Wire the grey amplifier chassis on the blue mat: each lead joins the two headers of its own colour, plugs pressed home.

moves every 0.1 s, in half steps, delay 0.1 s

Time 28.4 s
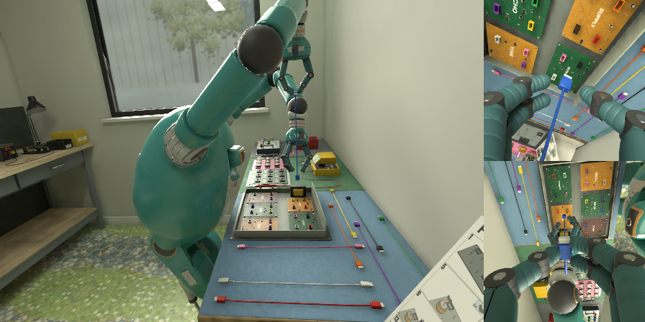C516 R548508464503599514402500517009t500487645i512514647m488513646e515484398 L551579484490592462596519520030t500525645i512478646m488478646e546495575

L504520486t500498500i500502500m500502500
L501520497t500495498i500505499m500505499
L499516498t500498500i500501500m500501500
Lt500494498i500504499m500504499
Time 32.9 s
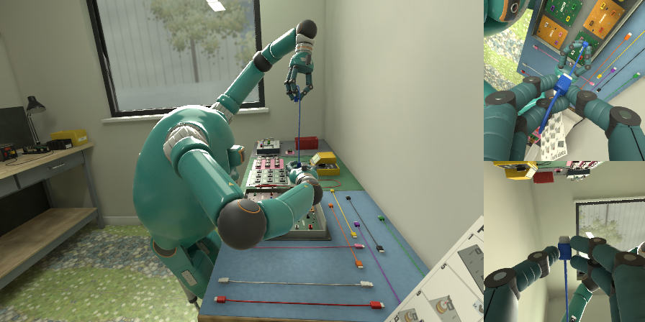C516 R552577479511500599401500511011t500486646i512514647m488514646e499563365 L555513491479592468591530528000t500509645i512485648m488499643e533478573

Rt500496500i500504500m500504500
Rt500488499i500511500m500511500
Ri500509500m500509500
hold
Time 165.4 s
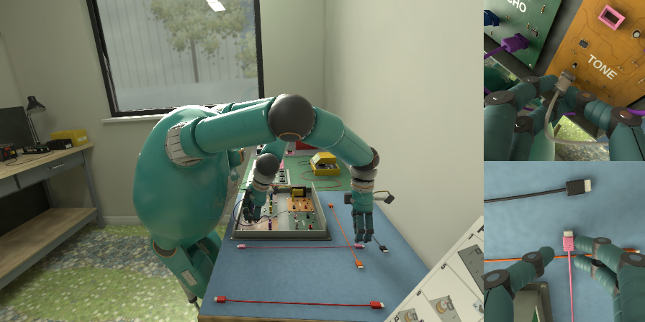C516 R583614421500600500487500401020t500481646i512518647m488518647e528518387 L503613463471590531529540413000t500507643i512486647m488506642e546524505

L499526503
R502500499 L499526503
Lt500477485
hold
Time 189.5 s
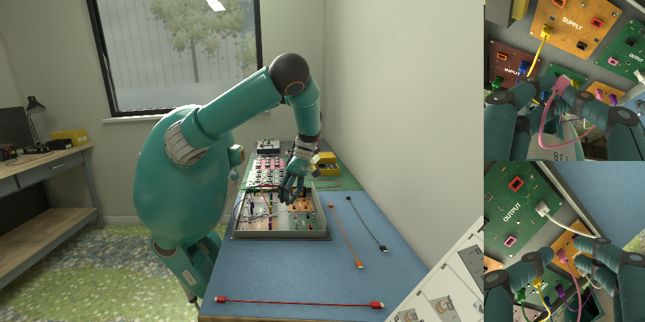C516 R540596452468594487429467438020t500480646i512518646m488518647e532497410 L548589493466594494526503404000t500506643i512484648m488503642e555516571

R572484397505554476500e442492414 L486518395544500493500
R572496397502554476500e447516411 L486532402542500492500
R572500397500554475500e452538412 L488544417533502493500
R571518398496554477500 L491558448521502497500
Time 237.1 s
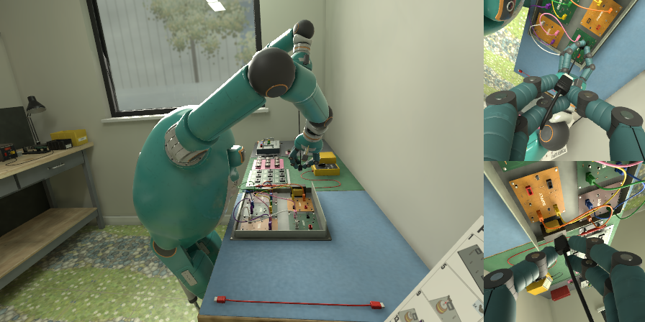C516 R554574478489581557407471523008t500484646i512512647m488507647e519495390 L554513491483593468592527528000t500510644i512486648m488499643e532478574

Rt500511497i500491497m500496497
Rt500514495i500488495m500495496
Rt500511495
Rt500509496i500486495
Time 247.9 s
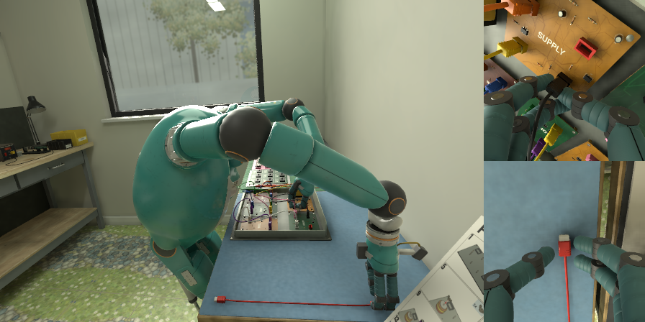C516 R568618368500600499486499401020t500481646i512518646m488518646e504520366 L548616485470588536528544415000t500502640i512482649m488503642e558530529

R500514500t500504500i500497500m500496500 L498500505t500508503i500508496m500488503
R501508502t500505500i500496500 L498498504t500514505i500501498m500481505
Rt500505500m500496500 L499494503t500516505i500500498m500480505
Rt500505500i500496500m500495500 L500488500t500517505i500500498m500484504
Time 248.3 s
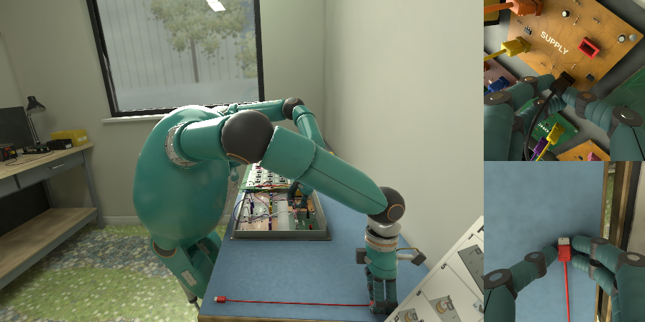C516 R568621368500600499486499401014t500484646i512515646m488515646e505522366 L547615485470589536528544415004t500508642i512482648m488492645e558529530

Rt500501500i500496500m500495500 L503478498t500510502i500500498m500493501
Rt500501499i500501500m500499500 L524464498t500507500i500494498m500493500e497474502
Rt500506497i500498499m500497498 L543454499t500503500i500494500
Rt500511495i500495497m500495497 L547446498i500495501
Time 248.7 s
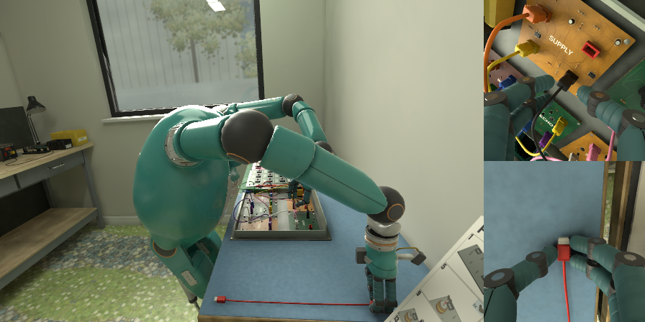C516 R568621368500600499486499401012t500485646i512514647m488513647e505522366 L551609485470589536528544415026t500523646i512480645m488480647e558526530

Rt500513495i500491497m500492497 L537446500
L520464498
Rt500509497i500493498
Rt500506498i500494498m500494498
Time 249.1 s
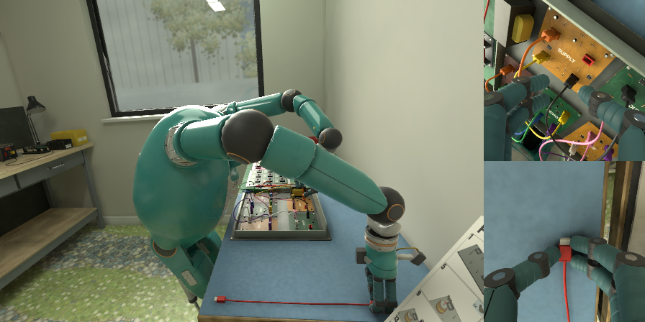C516 R568621368500600499486499401009t500487645i512514646m488513646e505522366 L557600485470589536528544415030t500524646i512476647m488477647e557521531

hold
Rt500507497
hold
R499496498 L501498502500496500500t500506500i500495500m500494500
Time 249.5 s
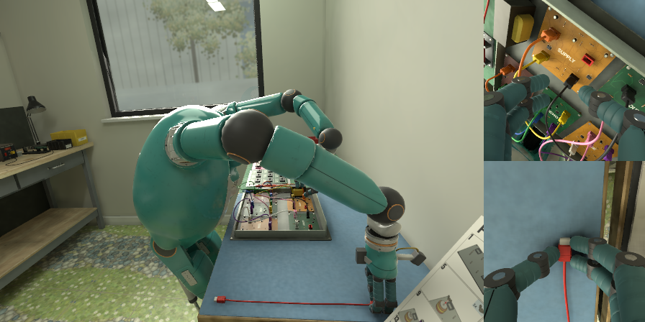C516 R568621368500600499486499401010t500487645i512514646m488513646e505522366 L557600485470589536528544415030t500524646i512476647m488477647e557521531

R499486498 L501494502498492501500
R493472499501508502500 L499490503497488499500i500495500
R479456500501518506500 L498488504497486499500
R460440498502530512500 L497488502496484500500
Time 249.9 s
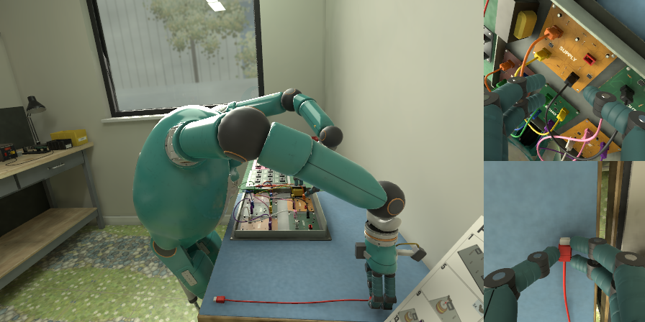C516 R567616368499600500482500402010t500487645i512514646m488513646e504520365 L557598485468589532534543416041t500530646i512472647m488472647e557520533

R441424494505544518500 L499488503496482500500
R429410492509556520500e438466484 L499488503497480499500
R419402491513564523500t500509496i500493497m500493497e426470482 L498486504496478500500
R413400492517566522500t500510496i500492497m500492497 L498486505496476500500
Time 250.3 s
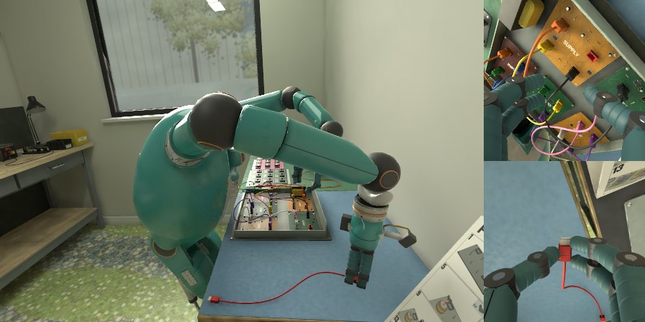C516 R553599367488599507448500414010t500487645i512514646m488513646e493514362 L557596485464590525546540421042t500530646i512471647m488471647e558519538

R412398490519568521500i500491497m500491497 L498484505496474500500
R411398489522568518500 L498486504495472498500
R409396490522568515500 L498484504495472498500
R407398491526568513500 L496484505495470498500
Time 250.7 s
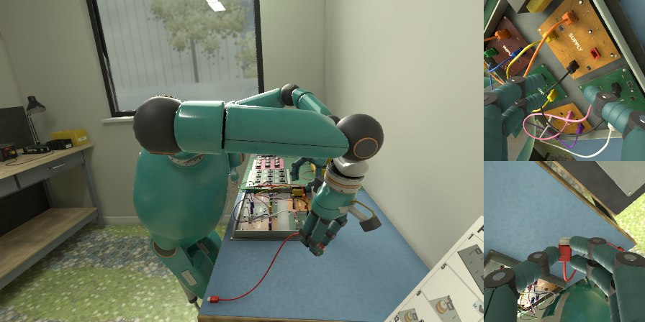C516 R534576366485594529413501451009t500487645i512513646m488513646e472513358 L556592486461591513561537430042t500530646i512471647m488471647e558516545

R407398491527568510500 L498484505494468497500
R414398491525562507500e403550504 L498484505494468497500
R425400497523554503500e423534509 L498484504496470498500
R445400504517542502500e443502514 L498486504496470498500
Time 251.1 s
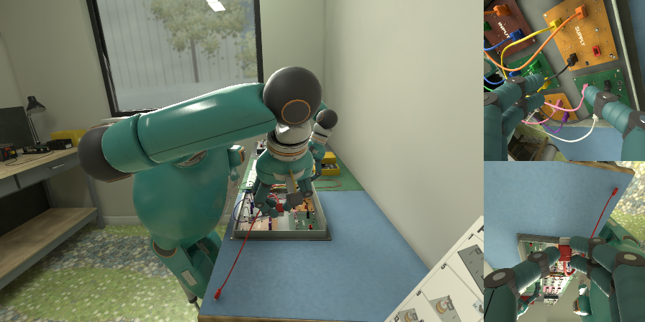C516 R515554365500586550400501498009t500487645i512513646m488513646e449522357 L556589487461592500577533445042t500530646i512471647m488471647e557513554

R468398516510528501500e470474512 L498486505495468496500
R491398533503516501500e499464507 L497486506495468496500
R509402543498506501500e525466500 L497486506495470496500
R519414554495500503500e538464499 L498486505495470496500
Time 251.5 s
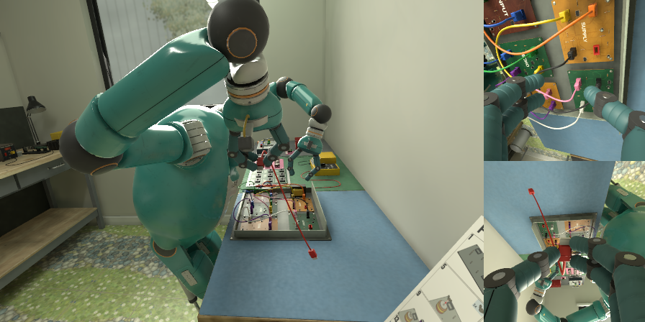C516 R510532370510584553402501518009t500487645i512513646m488513646e441519359 L555586488465593488589529464042t500530646i512471647m488471647e555508561

R525430564492498502500 L499482503495470496500
R529450575492500502500 L496486505496470498500
R532456585491500500500 L496484505497470495500e483470526
R537460594488500502500t500507498i500495498m500494498 L496486505497472495500e482470522
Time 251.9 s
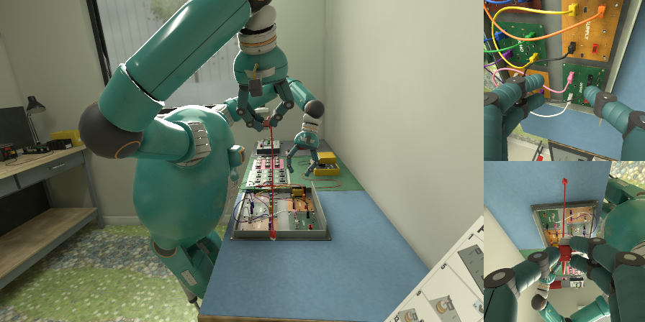C516 R516517384509587548402500518009t500487645i512513646m488513646e451513359 L555582488472593477596525484042t500530646i512471647m488471647e552504569

R542456603488500502500 L498484504497474495500
R544452611488500502500 L498486504498476497500
R547456618486500503500t500508497i500494498 L498488504500478496500
R547462623485500502500i500495498 L498486504500480496500
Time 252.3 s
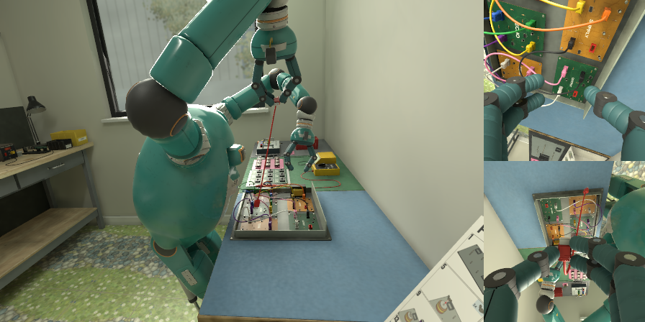C516 R525508407507592538401500517010t500486646i512513646m488513646e470506359 L554579489480594471598521503042t500530646i512471647m488471647e548498573

R547472623485500502500e609446558 L498486504498480497500
R547482618486500503500 L498486504498484497500
R544490613488502502500t500509496i500494497m500494497 L496484505499486498500
R540494604489500501500t500507497i500495498m500495498 L498480504499490498500
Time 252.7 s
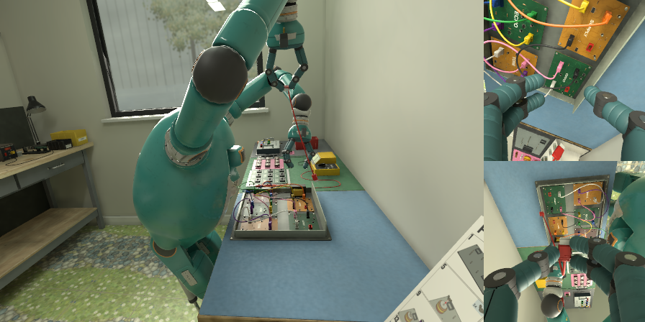C516 R536502434504596527401500517010t500486646i512514646m488513646e495495371 L553576490487594468597519516042t500530646i512471647m488471647e545495576

R536498592489500501500e557460571 L497484502
R532500581489500501500m500494498e536458567 L498486501
R525500569491500500500t500508497i500494498e529468559
R521500557494500501500t500507497e530480552
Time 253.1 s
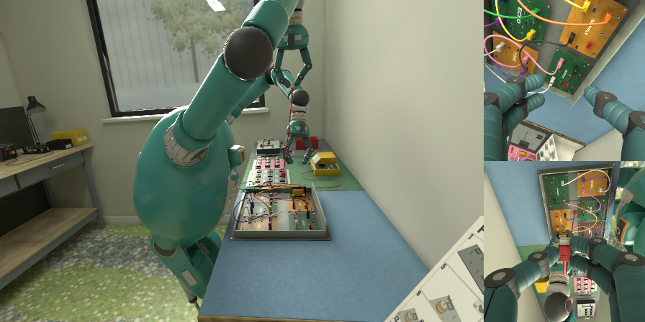C516 R544502453503598518401500517010t500487646i512514646m488513646e508486387 L553572490489594467596518519042t500530646i512471647m488471647e543492577

R519500546496500500500e523484544
R516502537496500500500
R510500526
R505498518
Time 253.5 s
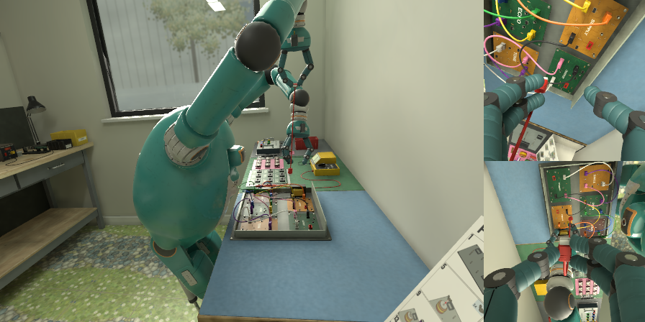C516 R547502462502599514401500517010t500487645i512514646m488513646e514482398 L553572490488594467596518519042t500530646i512471647m488471647e543493577

R503500510
hold
hold
hold
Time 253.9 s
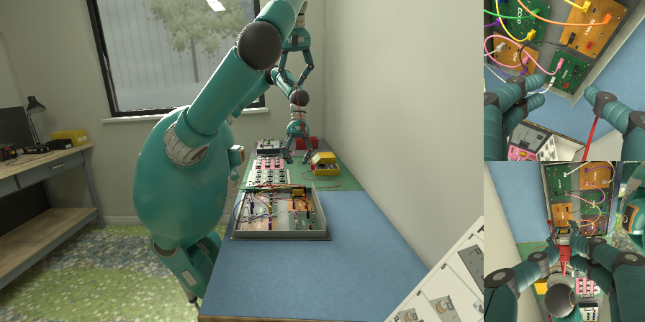C516 R548502464503599514401500517010t500487645i512514646m488513646e515482400 L553572490489594467596518519042t500530646i512471647m488471647e543492577

hold
hold
hold
hold
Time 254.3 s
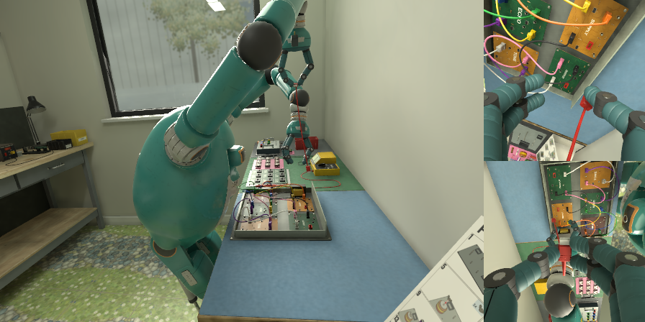C516 R548502464503599514401500517010t500487645i512514646m488513646e515482400 L553572490489594467596518519042t500530646i512471647m488471647e543492577

hold
hold
hold
hold
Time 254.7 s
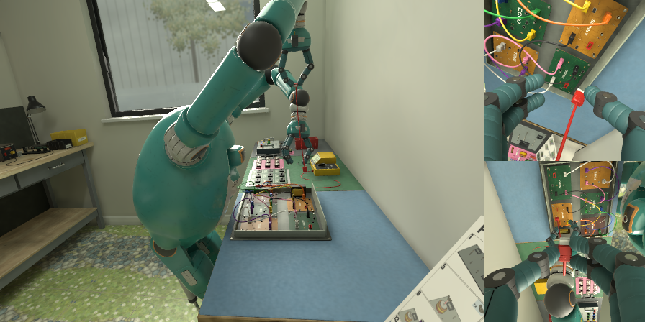C516 R548502464503599514401500517010t500487645i512514646m488513646e515482400 L553572490489594467596518519042t500530646i512471647m488471647e543492577

hold
R501500502498500501500
hold
R500500500
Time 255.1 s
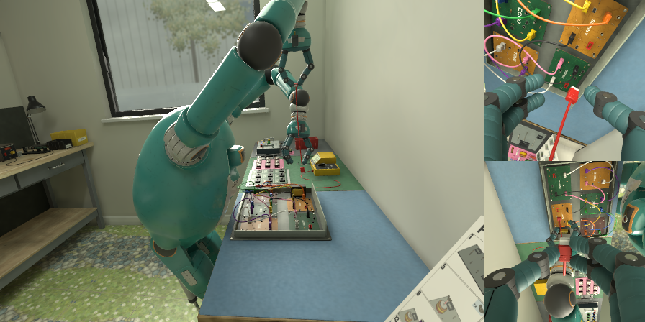C516 R548502464502599513401500517010t500487645i512514646m488513646e515482401 L553572490489594467596518519042t500530646i512471647m488471647e543492577

hold
hold
hold
hold
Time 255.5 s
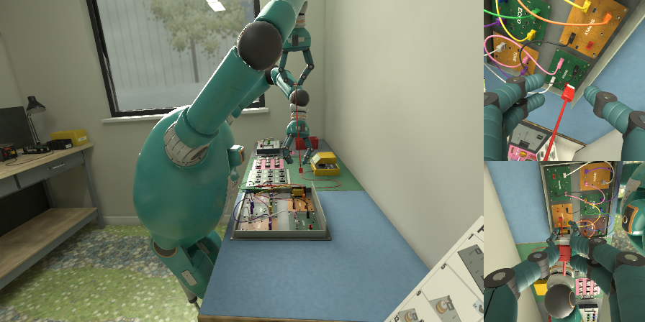C516 R548502464502599513401500517010t500487645i512514646m488513646e515482401 L553572490489594467596518519042t500530646i512471647m488471647e543492577

hold
hold
hold
hold
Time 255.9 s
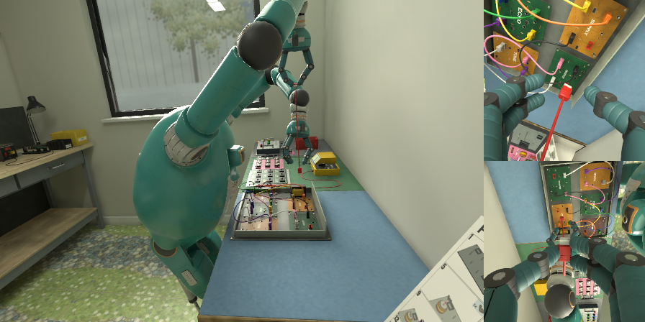C516 R548502464502599513401500517010t500487645i512514646m488513646e515482401 L553572490489594467596518519042t500530646i512471647m488471647e543492577

hold
hold
hold
hold
